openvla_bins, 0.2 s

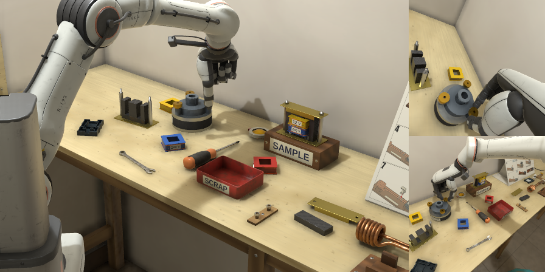R 12 -101 1855, 1 90 43, -2 -43 90, 7, tips 22 47 176, 22 88 178, 10 63 89, -14 60 80, -31 60 72. Base. Camera 799, 1 -90 -43

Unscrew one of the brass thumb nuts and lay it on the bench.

128 128 128 129 85 107 0 128 128 128 128 128 128 128 128 128 128 129 127 128 128 128 128 128 128
